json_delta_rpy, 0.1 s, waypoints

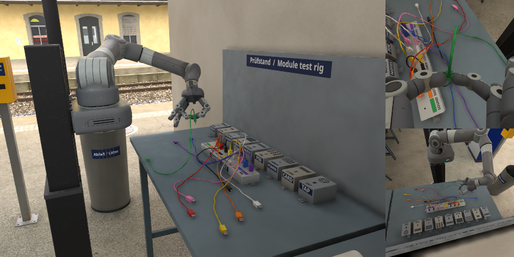R 492 141 191, -23 -68 -70, -90 42 -11, 6, tips 0 -17 157, 30 107 171, 0 12 160, -30 95 176. Base. Camera -35 -1163 554, 35 89 -28, 93 -38 -3

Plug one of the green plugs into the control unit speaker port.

{"arm": {"position": {"x": 79.9, "y": 24.9, "z": -32.5}, "rotation": {"roll": 0.3, "pitch": 6.5, "yaw": 14.3}, "grip": 0.00, "thumb": {"thumb_x": 0.0, "thumb_y": 20.0, "thumb_z": -12.5}, "index": {"index_x": 0.0, "index_y": -0.2, "index_z": 0.3}, "middle": {"middle_x": 0.0, "middle_y": -32.3, "middle_z": -25.1}, "ring": {"ring_x": 0.0, "ring_y": 0.1, "ring_z": 0.0}}}
